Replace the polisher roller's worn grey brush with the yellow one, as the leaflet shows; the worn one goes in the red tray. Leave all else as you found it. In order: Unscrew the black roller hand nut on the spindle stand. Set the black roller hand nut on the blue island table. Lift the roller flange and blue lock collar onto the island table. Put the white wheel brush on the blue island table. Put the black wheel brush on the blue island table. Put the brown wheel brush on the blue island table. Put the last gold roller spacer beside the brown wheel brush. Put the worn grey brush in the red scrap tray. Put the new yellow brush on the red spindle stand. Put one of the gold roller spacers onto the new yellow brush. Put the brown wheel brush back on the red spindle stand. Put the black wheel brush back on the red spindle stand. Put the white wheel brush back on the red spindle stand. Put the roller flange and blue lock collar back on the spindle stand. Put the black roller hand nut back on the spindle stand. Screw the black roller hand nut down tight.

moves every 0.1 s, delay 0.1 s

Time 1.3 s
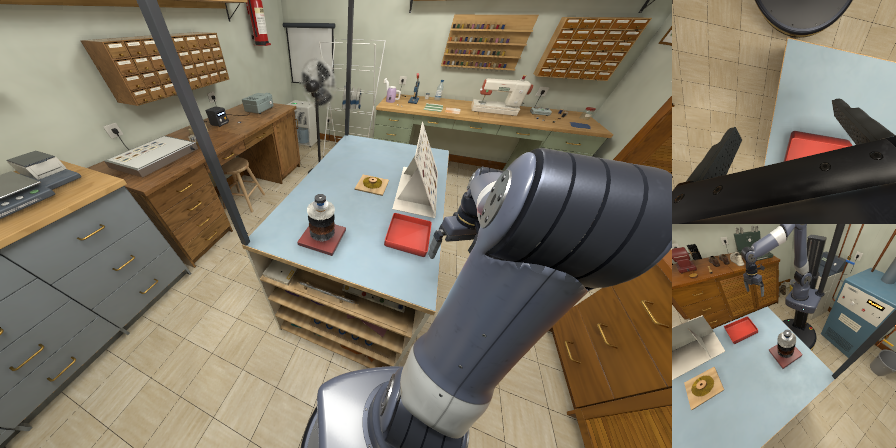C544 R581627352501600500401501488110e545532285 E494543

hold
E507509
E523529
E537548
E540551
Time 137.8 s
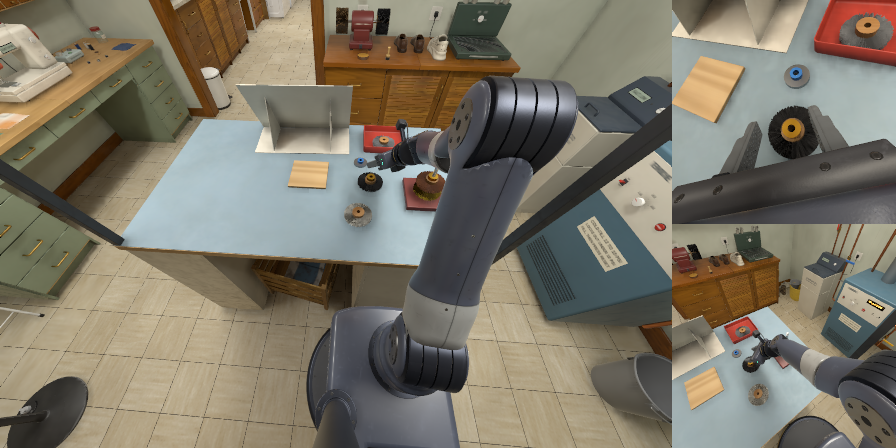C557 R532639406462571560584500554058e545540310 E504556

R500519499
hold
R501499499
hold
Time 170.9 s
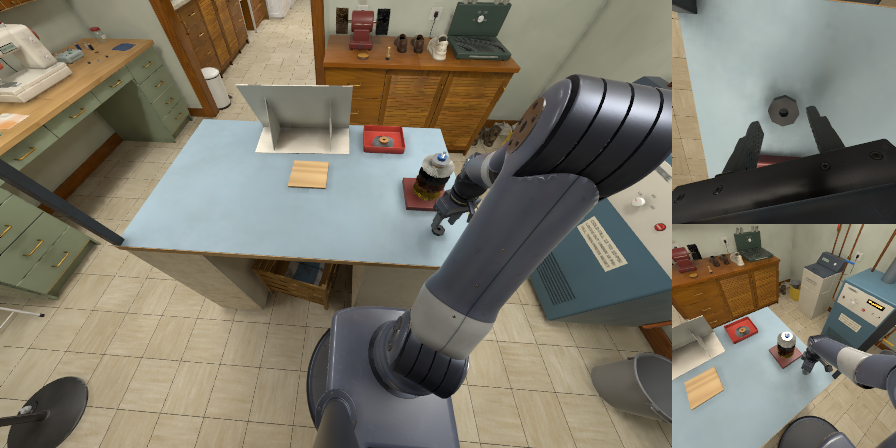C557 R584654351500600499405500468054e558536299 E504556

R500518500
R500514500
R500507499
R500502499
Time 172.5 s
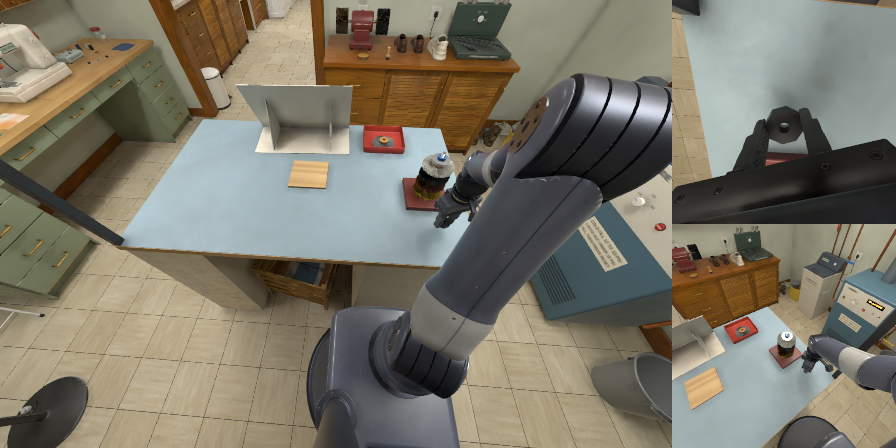C557 R584644351500600500405500468038e555532292 E504556

R500447505500492500500
R499453509499484501500
R499461514499477501500
R499470520500470500500
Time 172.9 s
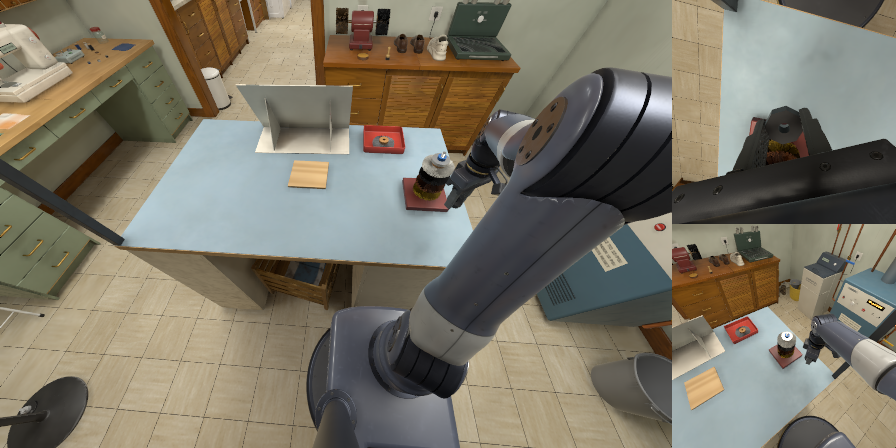C557 R584625354500600500413500451038e552529286 E504556

R499478523501464500500
R499485525501462500500
R498488525500462500500
R498490525500461500500
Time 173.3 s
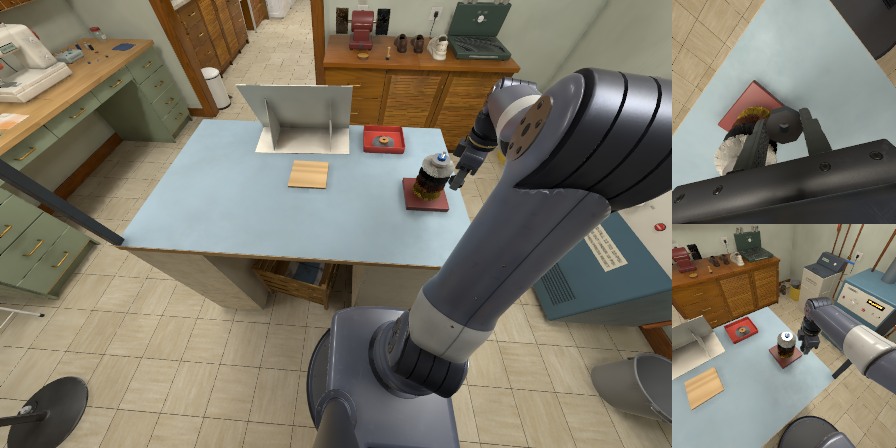C557 R583615366500600499457500410038e552531292 E504556

R499490524501461500500
R499490524501461500500
R498490524501461500500
R498490524500461500500
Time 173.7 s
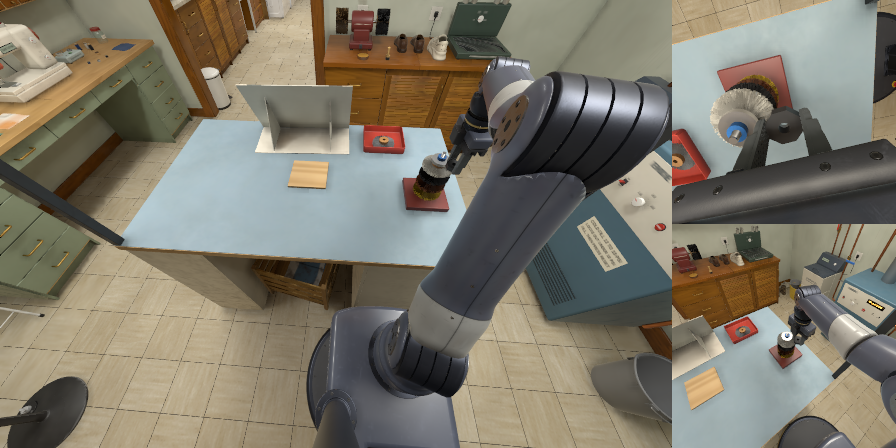C557 R583611377500600500516500401038e553535299 E504556

R498490524500461500500
R499490524501461501500
R499492523501463501500
R499500517501472500500
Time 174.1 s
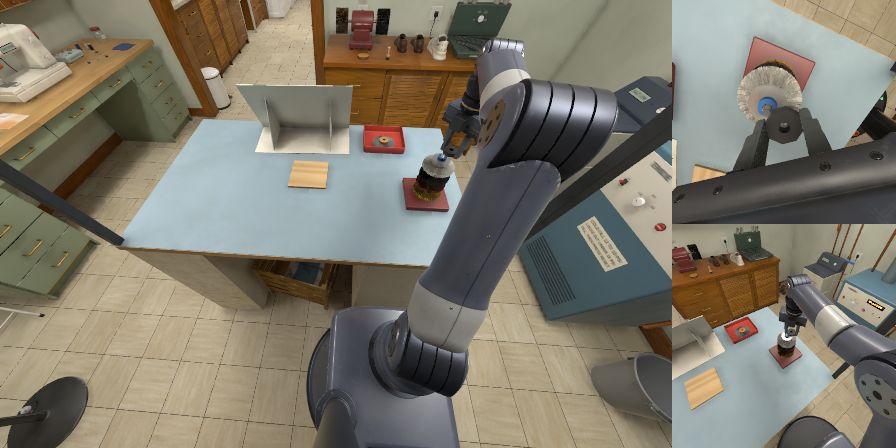C557 R582607387500600500568500427038e555541308 E504556

R499508510500482500500
R500506504500491500500
hold
R500499499
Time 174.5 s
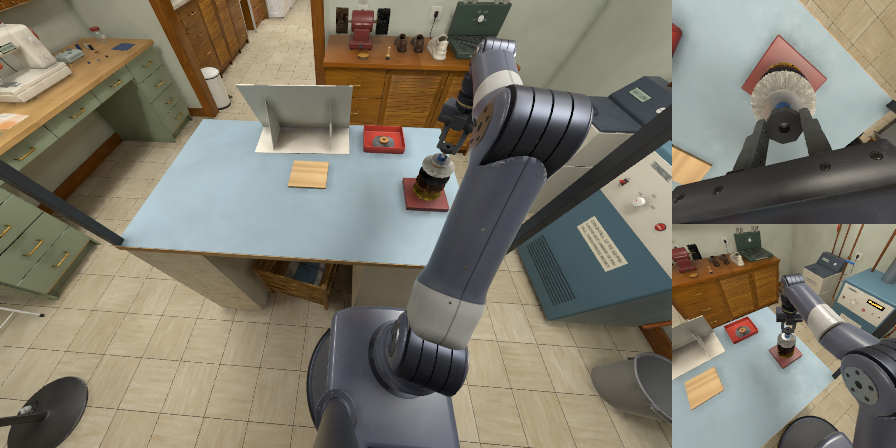C557 R582609390500600500580500439038e555543311 E504556

hold
R500500499
R500501499
R500503499
R500504499
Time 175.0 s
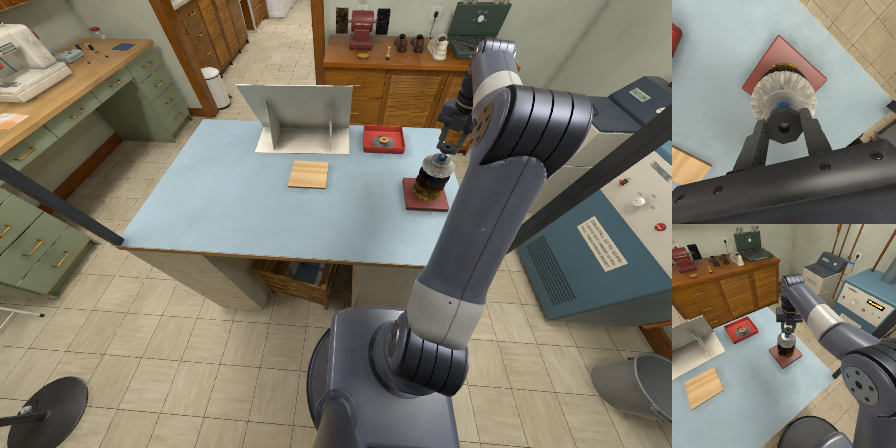C557 R582610390500600500579500439038e555543311 E504556

R500504499
R500505499
R500504499
hold
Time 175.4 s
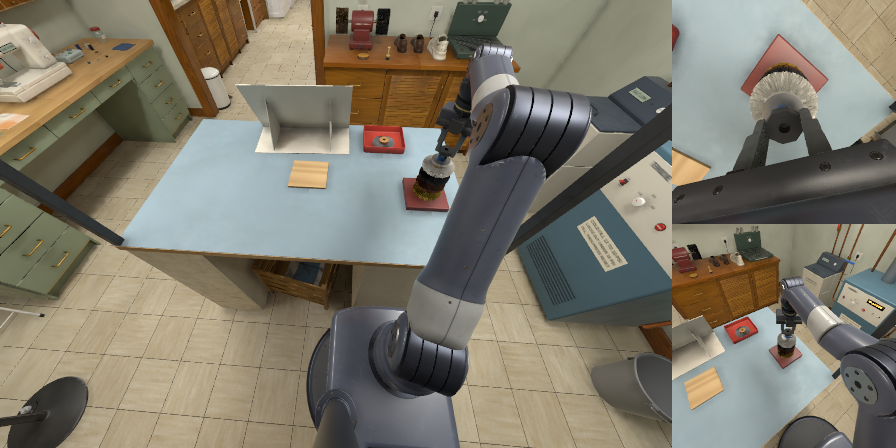C557 R582612390500600499579499439038e555543311 E504556

hold
hold
hold
R501500499500524500500
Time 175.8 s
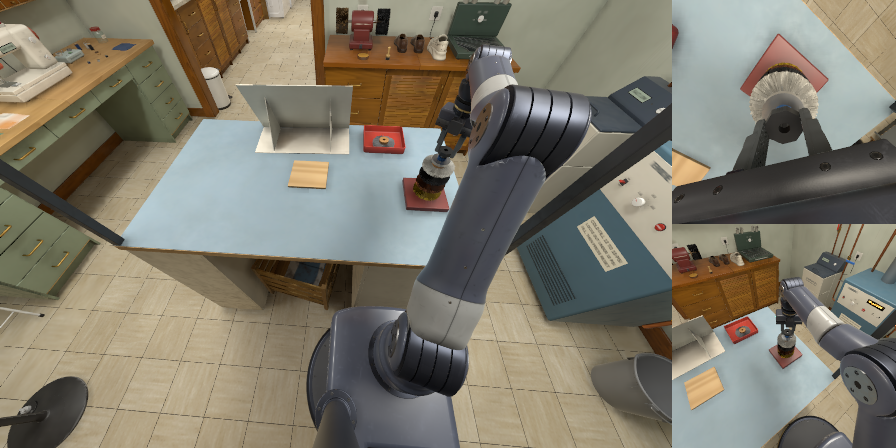C557 R582612390500600499579499439038e555543311 E504556

R501500499500548500500
R501500499500556500500
R501500500500557499500
R501500500500557499500
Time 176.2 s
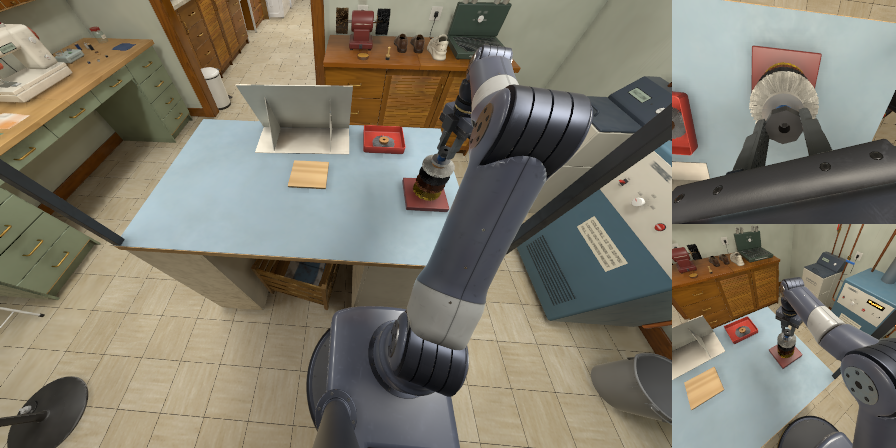C557 R582612390500600500523500403038e555543311 E504556

R501500500500558499500
R501500500499557499500
R501500500499557500500
R501500501499558500500
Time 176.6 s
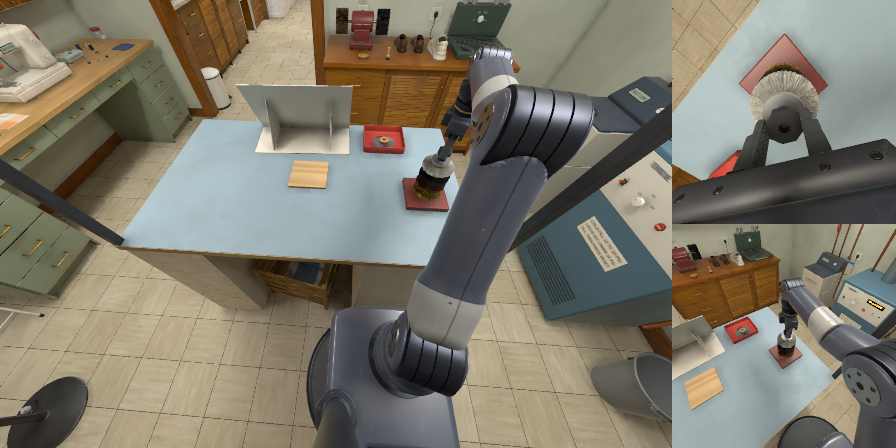C557 R582612390500600501432500427038e555542311 E504556

R501500501499557500500
R501500501499557500500
R501500501499558500500
R501500501499557500500
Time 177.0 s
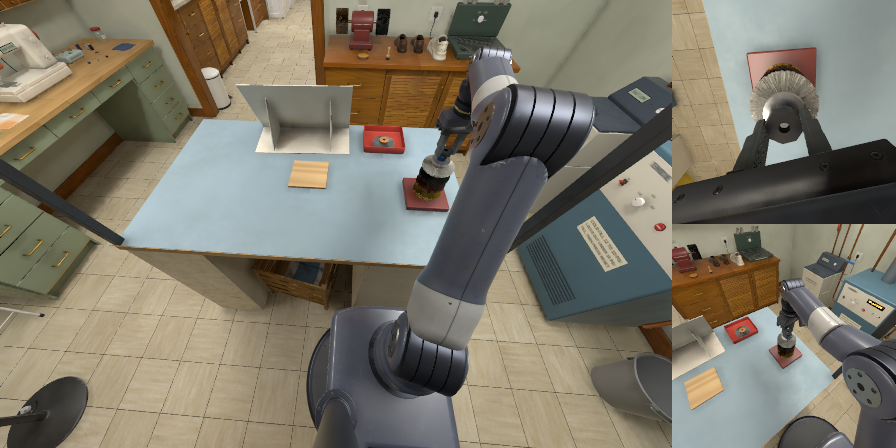C557 R582612390500600501400500494038e555542311 E504556

R502500501499557500500
R502500501499557500500
R502500501499557500500
R502500501499557500500
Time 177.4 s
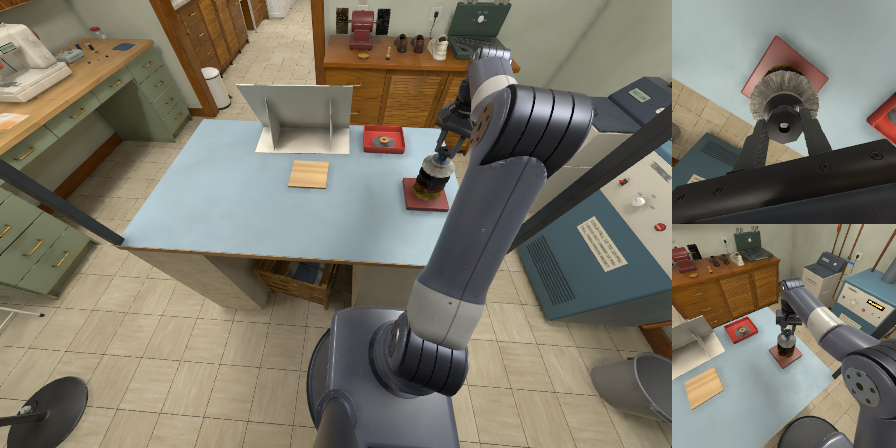C557 R581612390500600500439500579038e555542311 E504556

R502500501499558500500
R503500501500557500500
R503500500499558500500
R503500500499557500500
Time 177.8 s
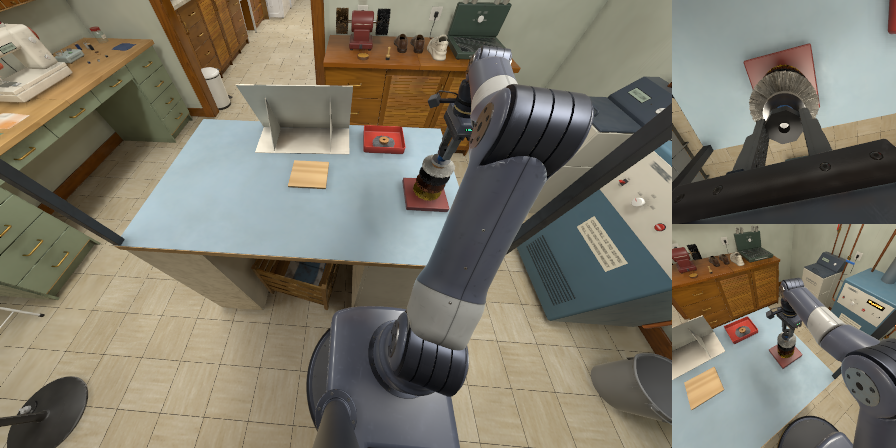C557 R581613390500600500522500598038e555543311 E504556

R503500500499557500500
R502500500499558500500
R502500500499558500500
R502500499499557500500
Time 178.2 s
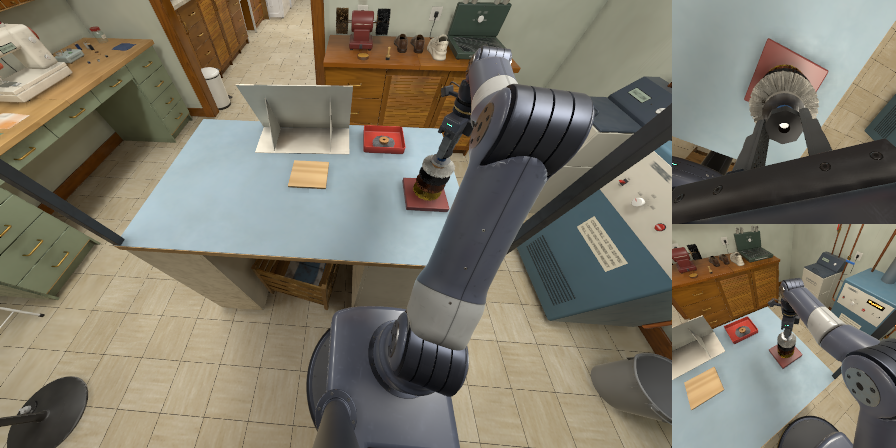C557 R581613391500600501589499546038e555542311 E504556

R502500499499553500500
R502500499499533500500
R502500499499511500500
hold
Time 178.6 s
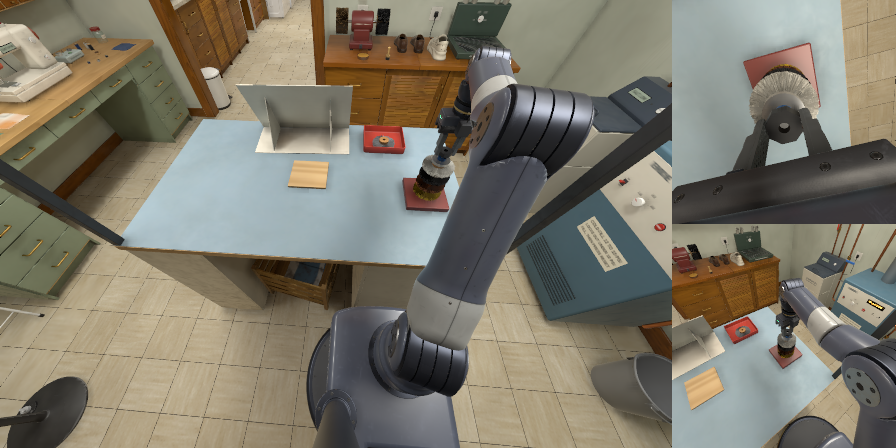C557 R581613391501600501600499497038e555542311 E504556

hold
R501499499500500500500
hold
hold
hold
R500499499
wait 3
R500499499500500500510
hold
hold
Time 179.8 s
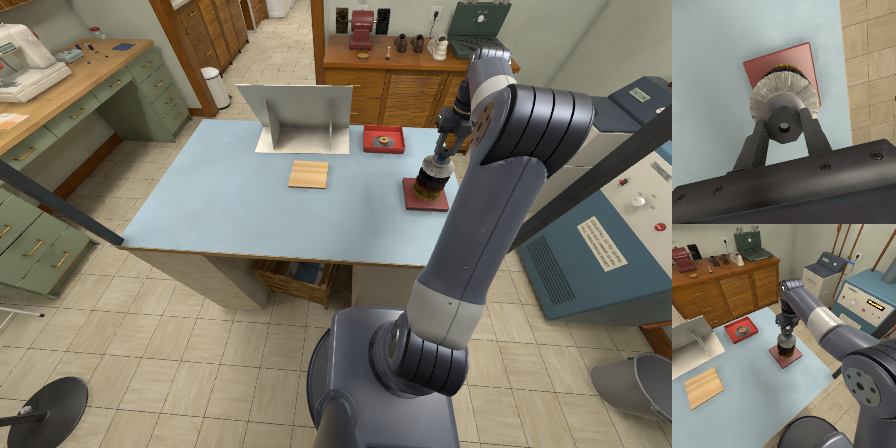C557 R581613390501600501600499496040e555542311 E504556

hold
hold
R501500499499485500500
R501500499499462501500
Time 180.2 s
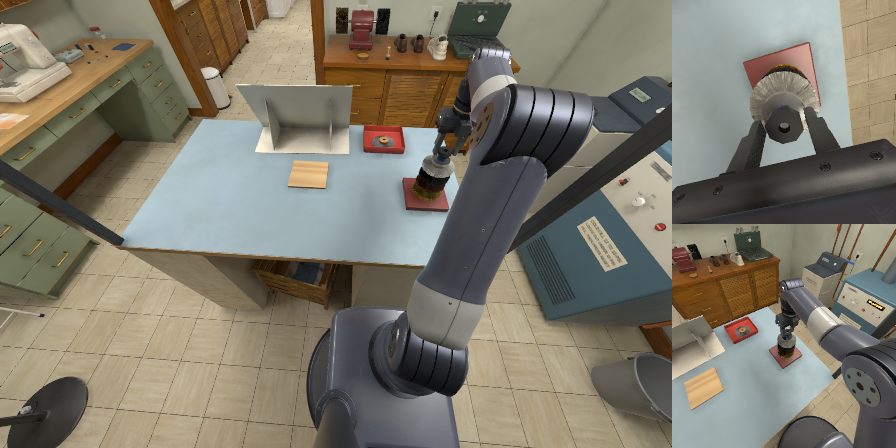C557 R581613390501600501600499499048e555542311 E504556

R501500499500449501500
R501499499501445500500
R500499499501445500500
R500499499500445500500
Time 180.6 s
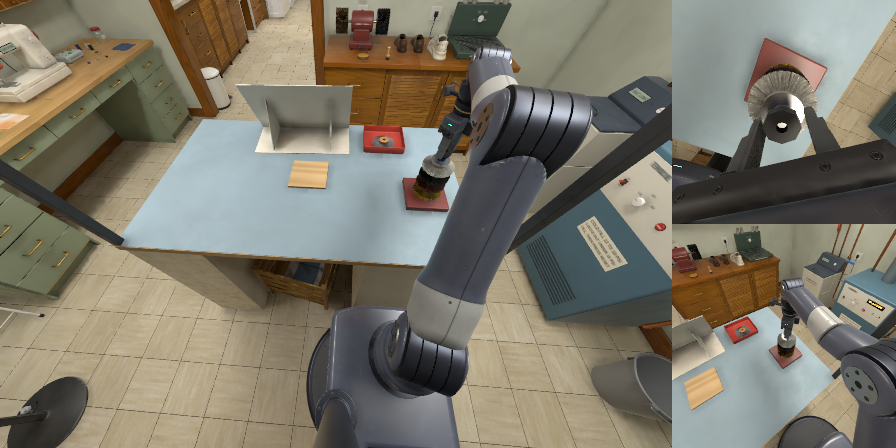C557 R582613391500600500565500576048e555543311 E504556

R500500499500445500500
R500500499500445500500
R500499499501444501500
R500499499501445501500
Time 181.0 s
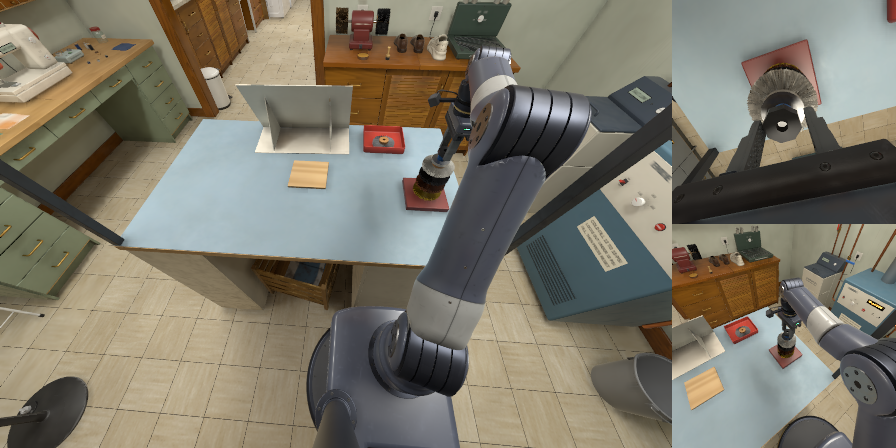C557 R582613391500600500497500600048e555543311 E504556

R500499499500445500500
R500499499500445500500
R500500499500445500500
R500499498501445500500
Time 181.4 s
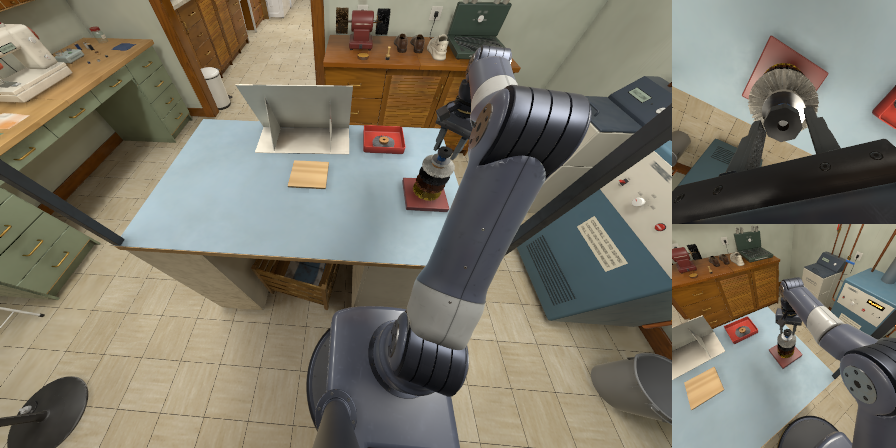C557 R582613391500600500417500556048e555543311 E504556

R500499499501445500500
R500499499500445500500
R500500499500444500500
R500500499500445501500
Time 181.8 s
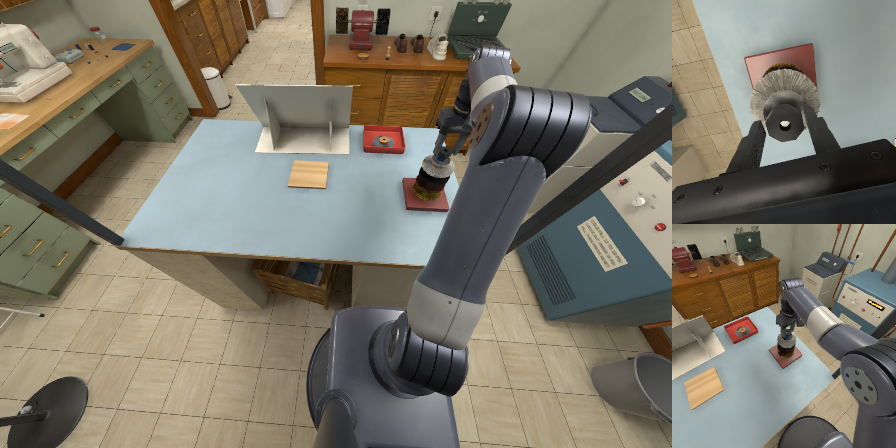C557 R582613390500600500401500485048e555543311 E504556

R500499499500445501500
R500499499501445500500
R500499499501444500500
R500499499501445500500
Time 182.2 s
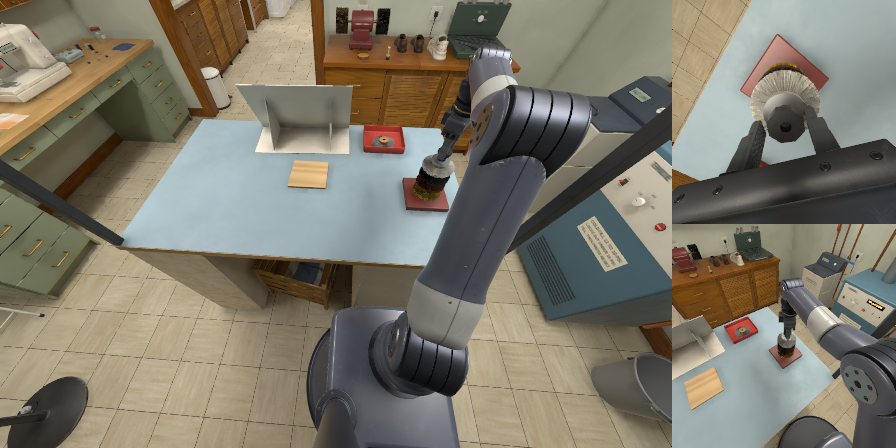C557 R582613390500600500455500411048e555543311 E504556

R500500499500445500500
R500499499500445500500
R500499499501444500500
R500499499501445500483
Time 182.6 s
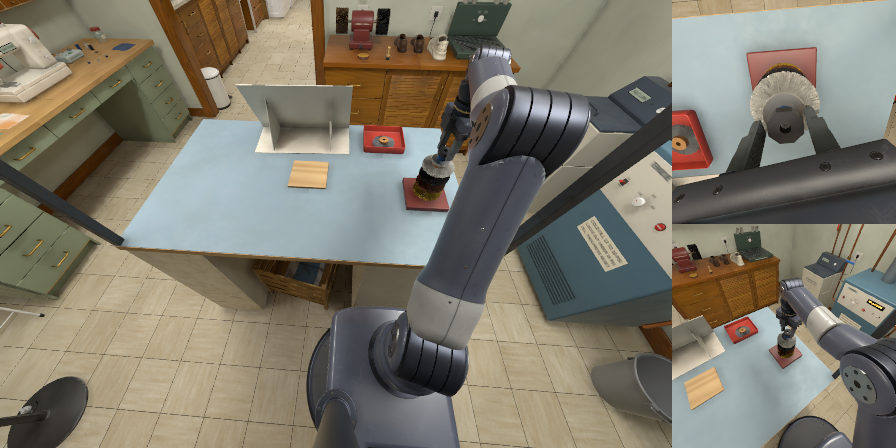C557 R582613390500600500537500407048e555543311 E504556

R501499499500460500500
R500500499500482500500
hold
hold
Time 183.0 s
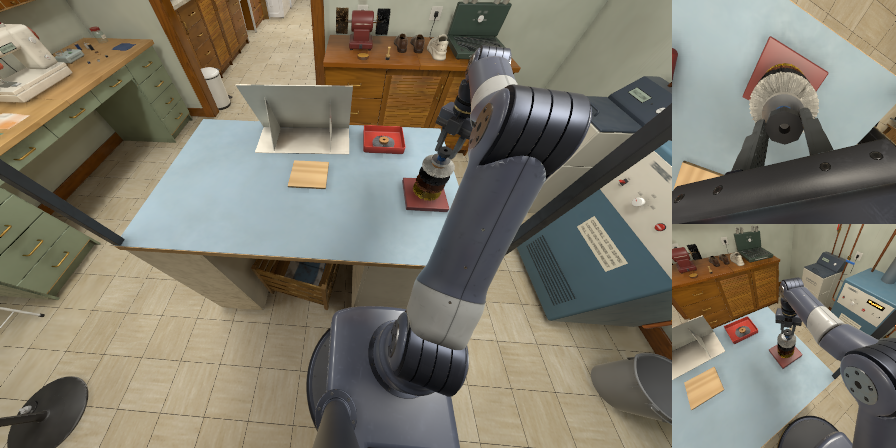C557 R582613390501600500568500427039e555543311 E504556

R500500499500515500500
R500500499500538500500
R500500499500551500500
R500500499500555500500
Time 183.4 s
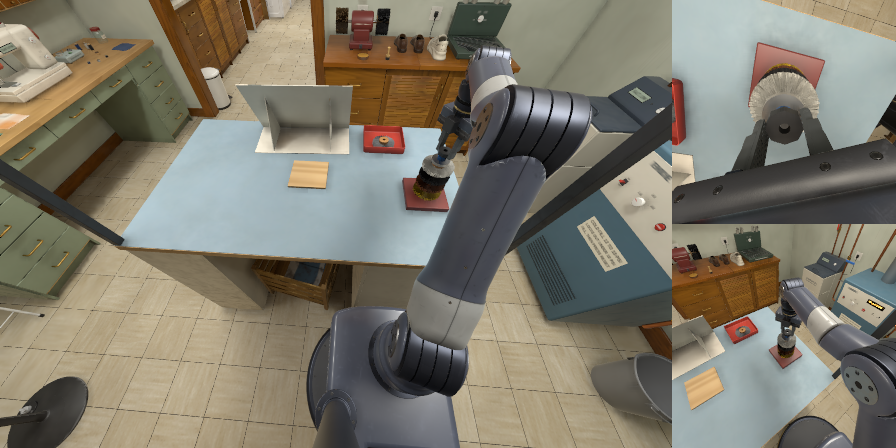C557 R582613390500600500527500404039e555543311 E504556

R500500500500555500500
R500500500500556500500
R500500500499555500500
R500500501499556500500
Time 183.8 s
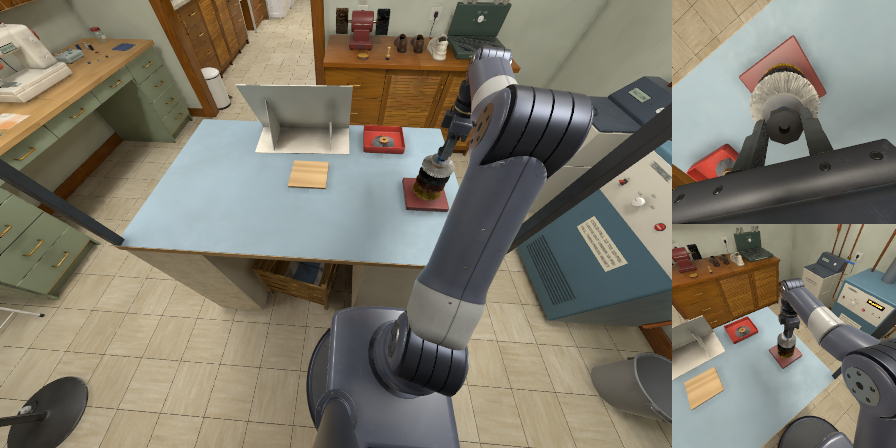C557 R582613390500600500455500411039e555543311 E504556

R500500501500555500500
R501500500500555500490
R501500500500555500500
R501500500500556499500
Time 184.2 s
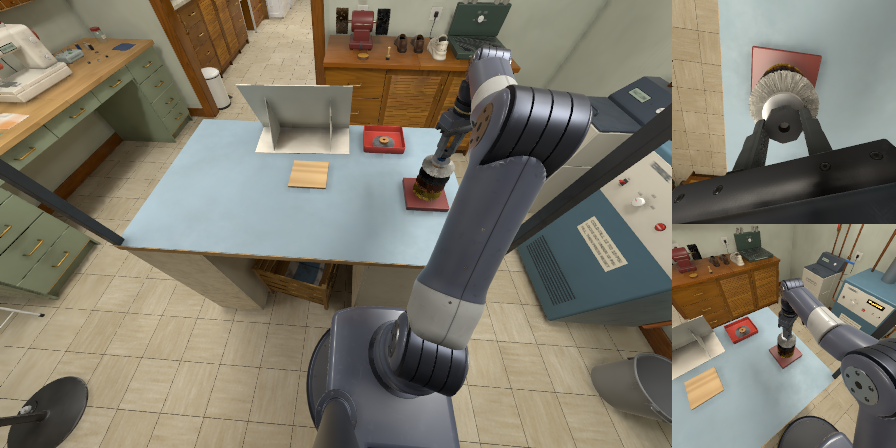C557 R581613390500600500401500484038e555543311 E504556

R501500500500556499500
R502500500499555500500
R502500500499556500500
R502500500499556499500
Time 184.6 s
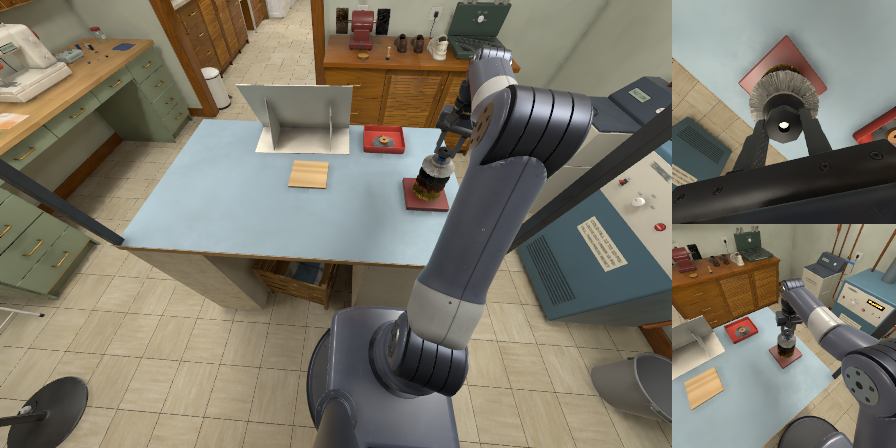C557 R581613390499600500423499564038e556543311 E504556

R502500500499555499500
R502500500499555499500
R502500500499555499500
R502500500498555500500
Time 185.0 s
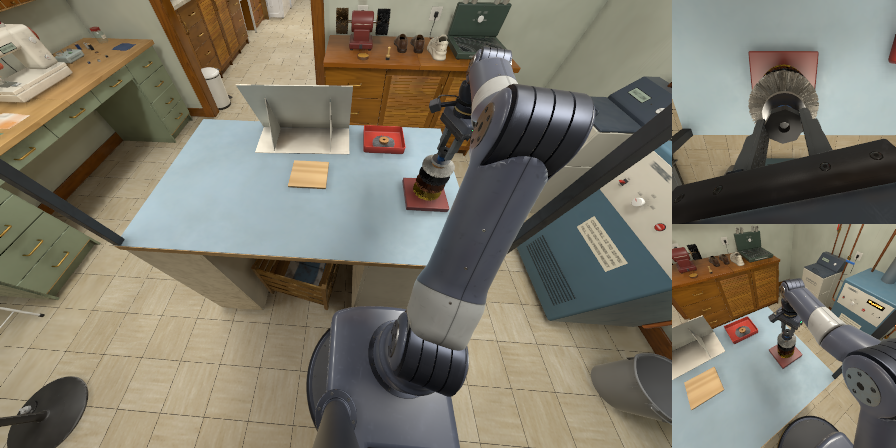C557 R581613390500600501486499599038e555542311 E504556

R502499500498555500500
R502499500498555500500
R502499500499556500500
R502499500499555500500
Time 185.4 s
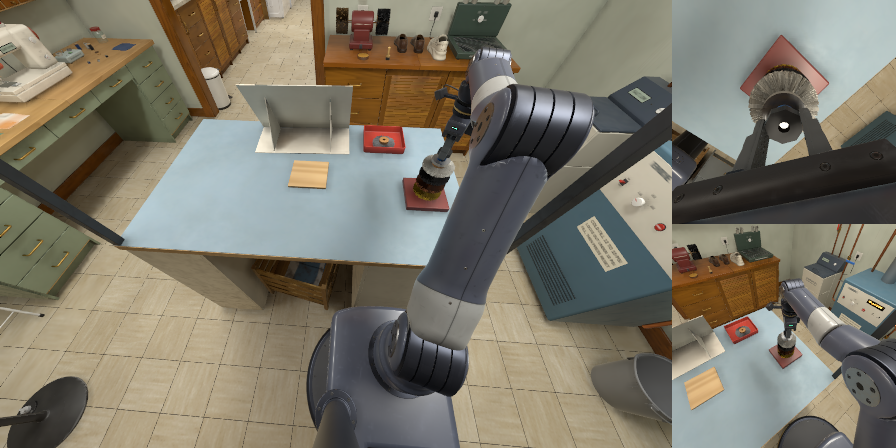C557 R581613390500600501565499576038e555542311 E504556

R502499500499555500500
R502499500499555500500
R502499500499541500500
R502499500499518500500
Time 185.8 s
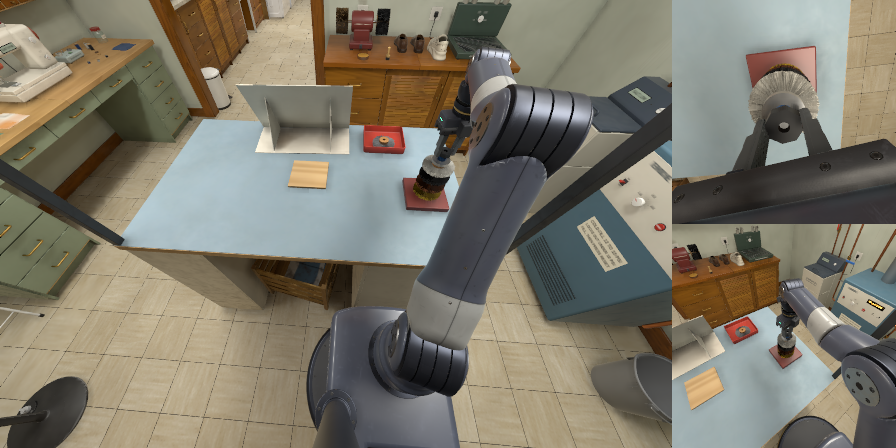C557 R581613390500600500600500500038e555543311 E504556

hold
R502499500500500500500
hold
R500500499500500500500
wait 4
R500499499
hold
hold
hold
R500499499500500500510
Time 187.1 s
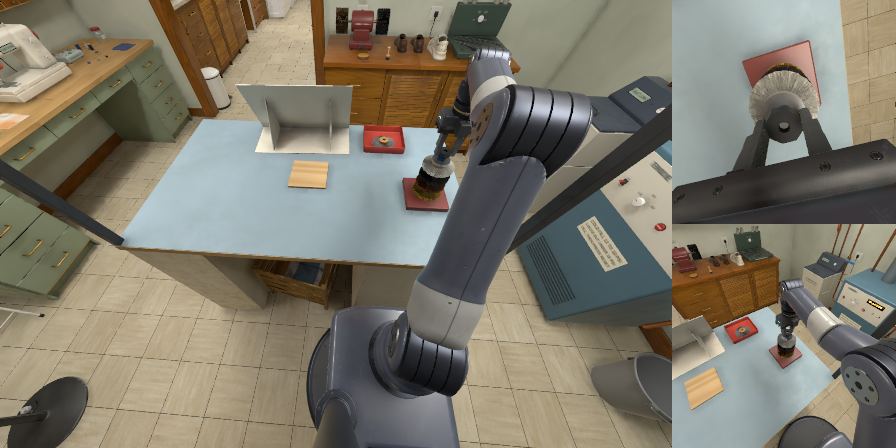C557 R581613390500600500600500496038e555543311 E504556

hold
hold
hold
R500500499500493500500
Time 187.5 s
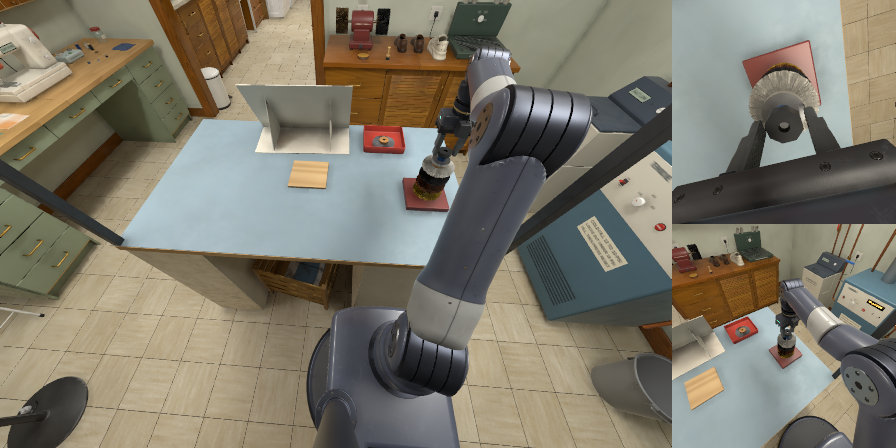C557 R581613390500600500600500496048e555543311 E504556

R501500499500472500500
R501499500501453500500
R501499500501446501500
R501499499500444501500
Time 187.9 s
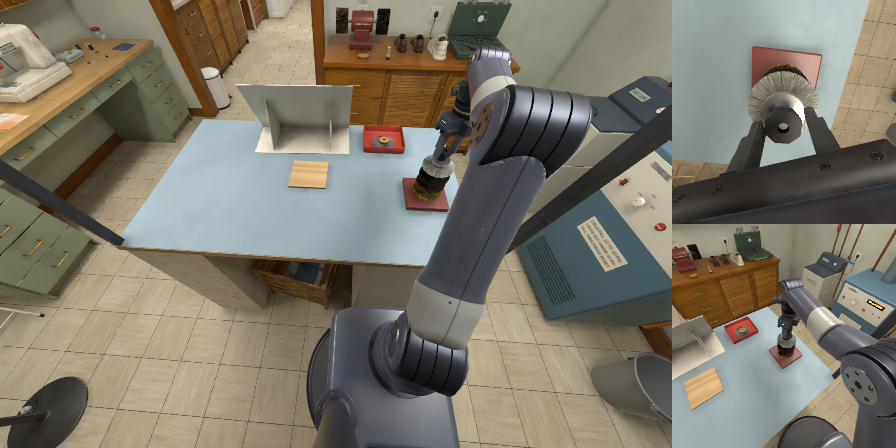C557 R582613391500600500585500553048e555543311 E504556

R501499499500444500500
R500499499501445500500
R499499499501445500500
R500499499500445500500
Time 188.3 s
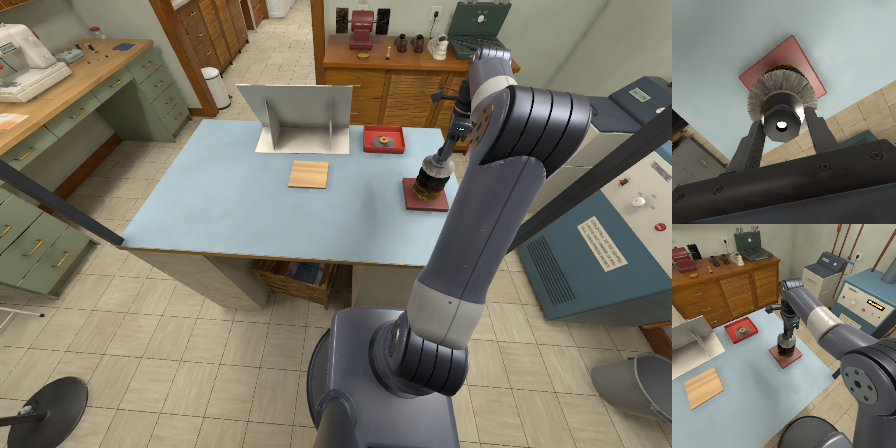C557 R582613391500600500526500596048e555543311 E504556

R500500499500445500500
R500500499500445501500
R500499498500444501500
R500499499501445500500
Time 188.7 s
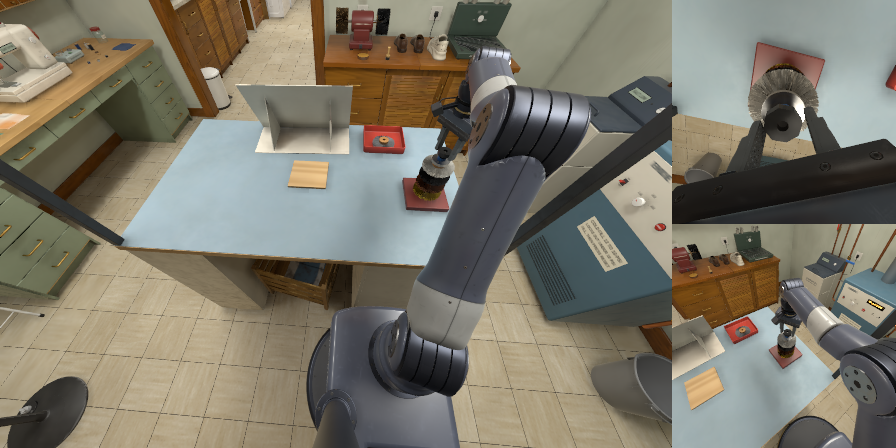C557 R582613391500600499445500584048e555543312 E504556

R500499499501445500500
R500499499500444500500
R500500499500445500500
R500500499500445500500
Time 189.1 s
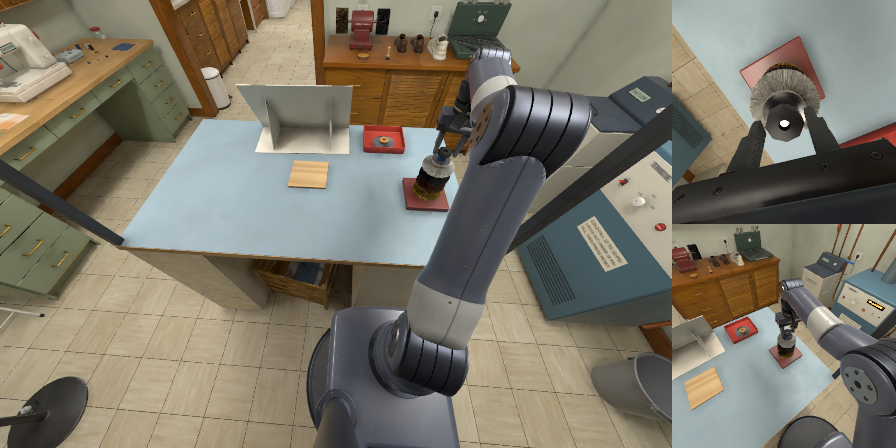C557 R582613391500600500401500514048e555543311 E504556

R500499499501445501500
R500499499501445501500
R500499499500445500500
R500499499500445500500
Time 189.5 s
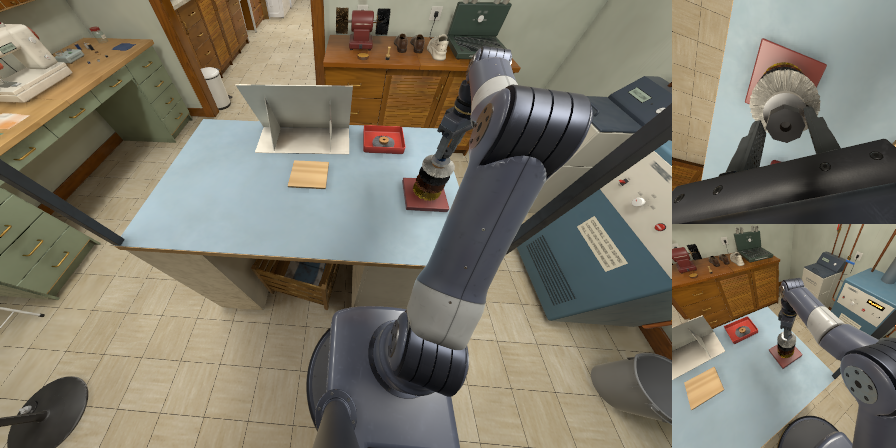C557 R582613391500600500431500428048e555543312 E504556

R500499499501445500500
R501499499501445500500
R500499499501445500500
R500500499500444500500
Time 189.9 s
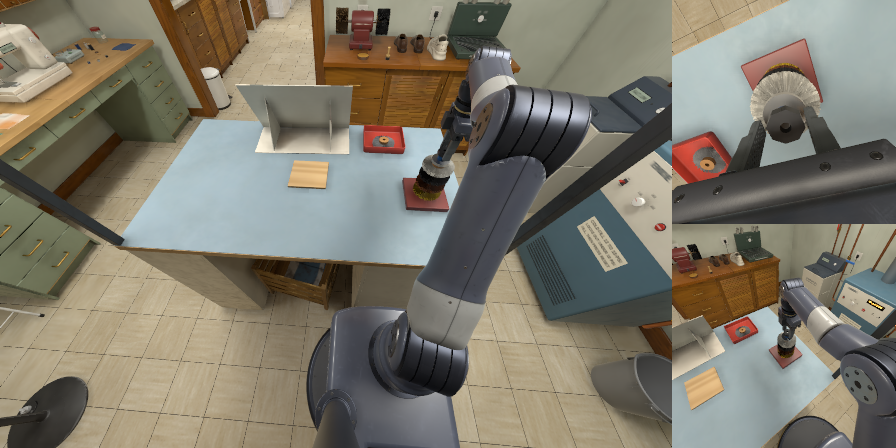C557 R582613391500600500497500400048e555543311 E504556

R500499499500444500500
R500500499501452500483
R500499499501473500500
R500499499500492500500
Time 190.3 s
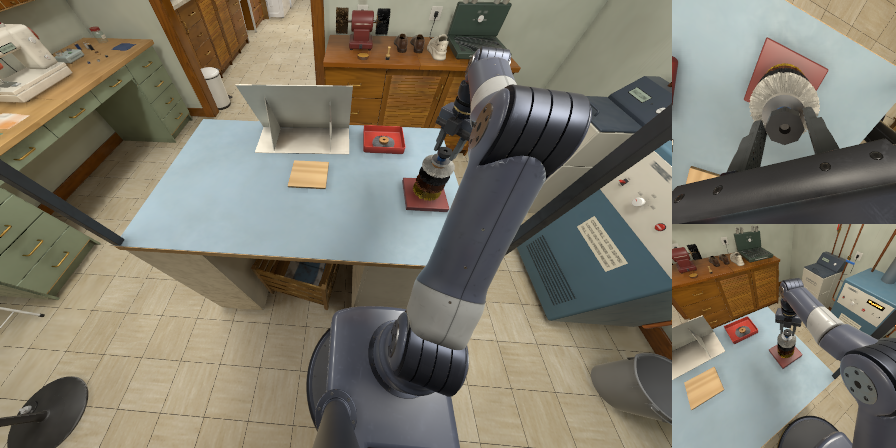C557 R582613391500600500567500426039e555543311 E504556

R500499499
R500499499500507500500
R500499499500529500500
R500499499500548500490
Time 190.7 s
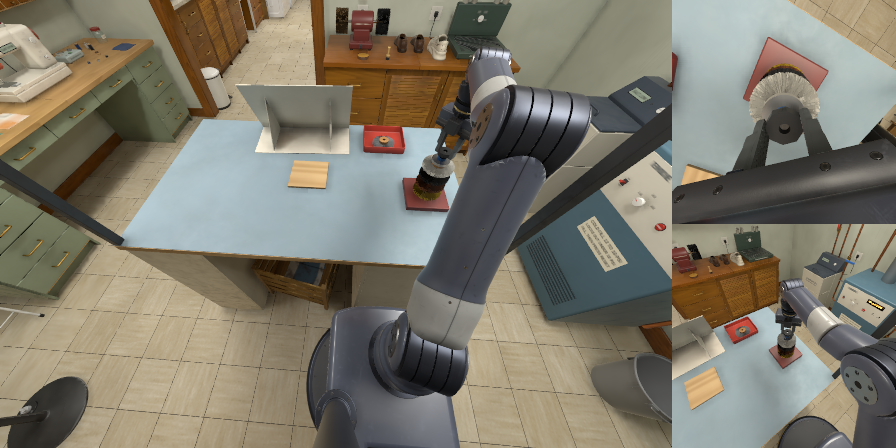C557 R582613390500600500560500420038e555543311 E504556

R500499499500554500500
R500499499499554500500
R500499500499555500500
R500499500499556500500
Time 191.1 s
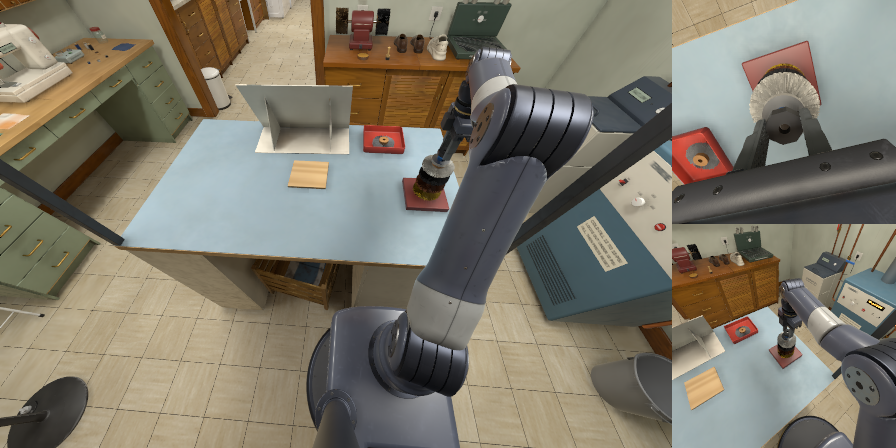C557 R582613390500600500473500404038e555543311 E504556

R500499500499556500500
R500499501499555500500
R500499501499556500500
R500499502499555500500
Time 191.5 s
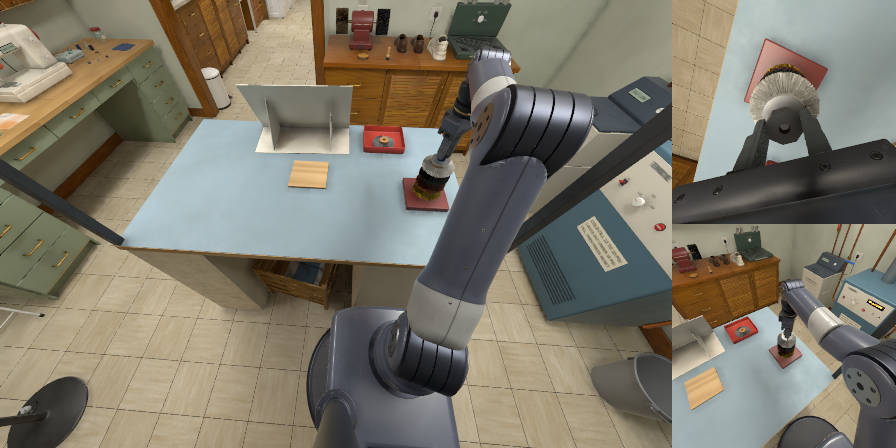C557 R582613390500600500415500448038e555542311 E504556

R500499502499555500500
R501499502500556500500
R501499502500555500500
R502499502500556500500
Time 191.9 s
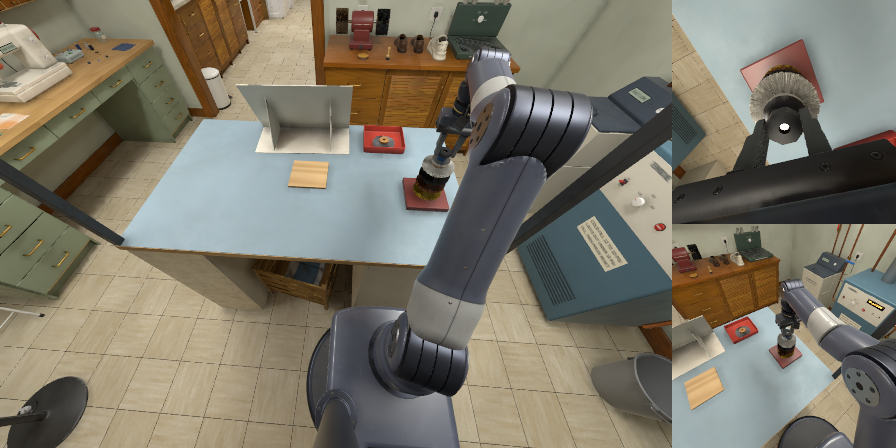C557 R581613390500600500408500539038e555543311 E504556

R502499502500555500500
R502499502500555500500
R503499501499556500500
R503499501499555500500
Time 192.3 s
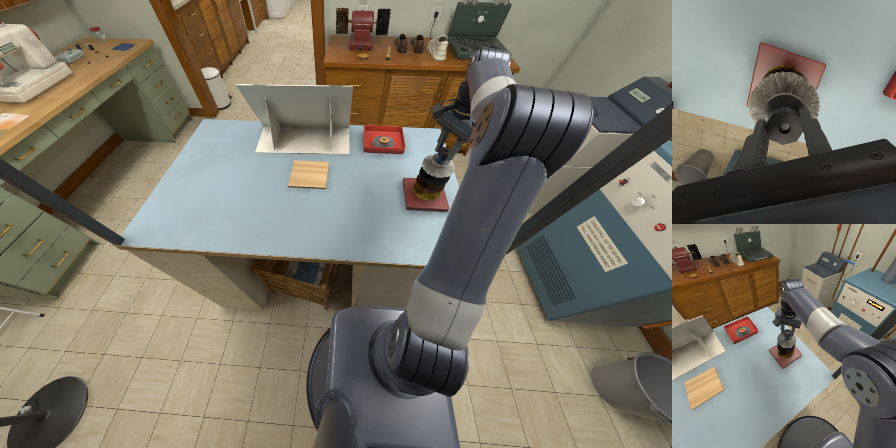C557 R581613390500600500468500595038e555543311 E504556

R503499501499555500500
R503499500499556499500
R503499500499556500500
R503499500499555500500
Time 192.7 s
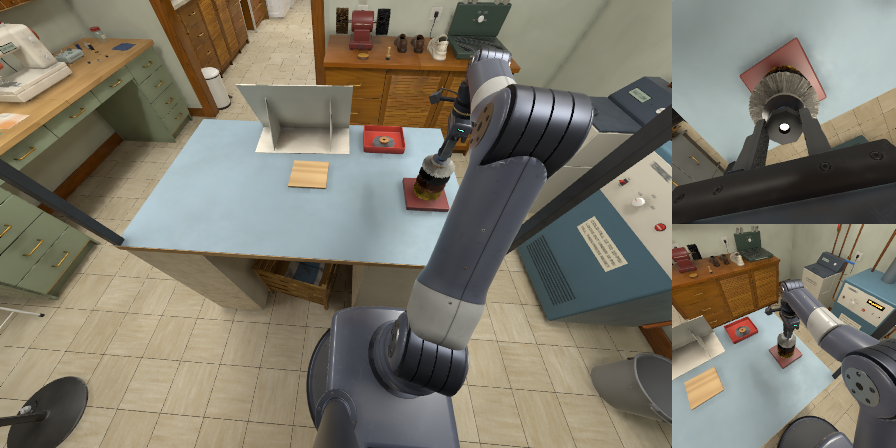C557 R581613391500600501550499587038e555542311 E504556

R503499499498555500500
R503499499498556500500
R503499499499556500500
R502499498499548500500
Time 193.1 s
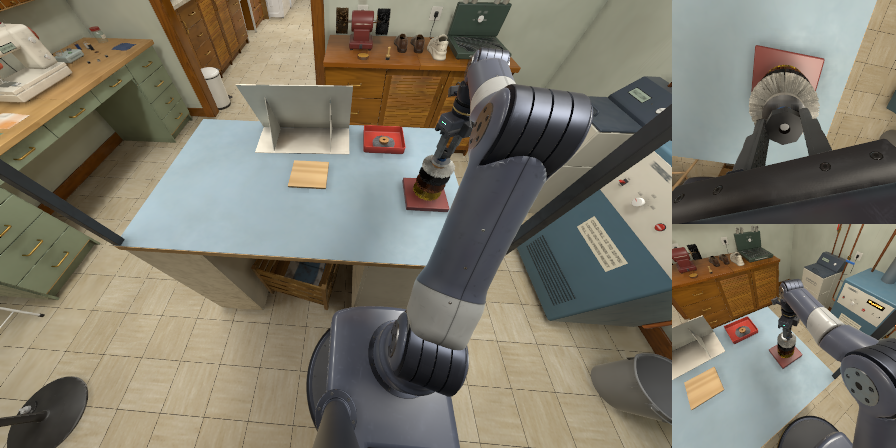C557 R581613391500600501595499531038e555543311 E504556

R502499498499528501500
hold
hold
R500499499500500500500
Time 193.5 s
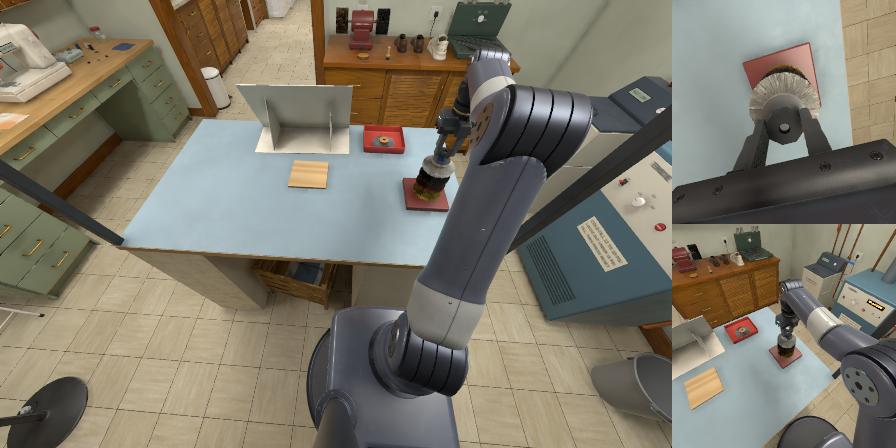C557 R581613391501600501600499496038e555543311 E504556

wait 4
R501499499500500500510
hold
hold
hold
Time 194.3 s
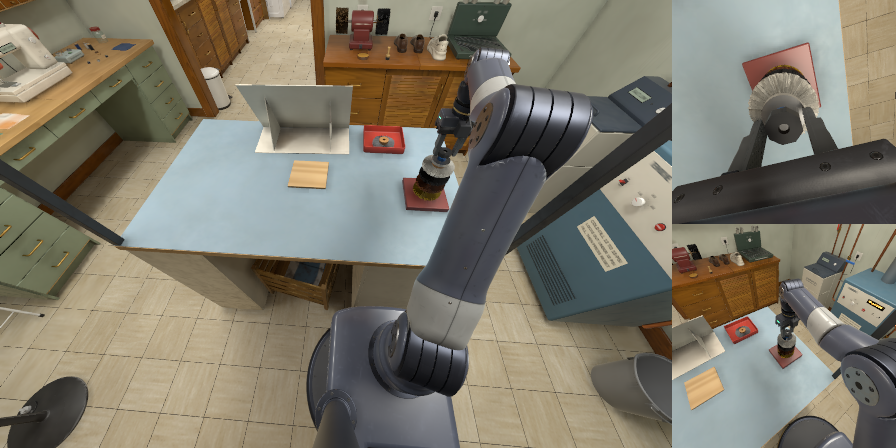C557 R582613391501600501600499496048e555543311 E504556

R500500498499487501500
R500499498499464501500
R501499499500449500500
R500499499501445500500
